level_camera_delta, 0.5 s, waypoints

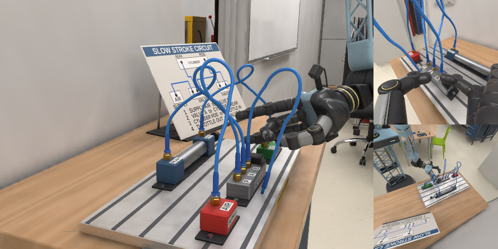R 171 211 716, -85 34 -39, -39 7 92, 17, tips 0 -21 158, 30 124 158, 0 19 160, -30 121 160. Base. Camera 319, 0 24 97, 100 0 0

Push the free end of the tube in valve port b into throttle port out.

R535508443513560488511t500494500i500500500m500505500r500503497
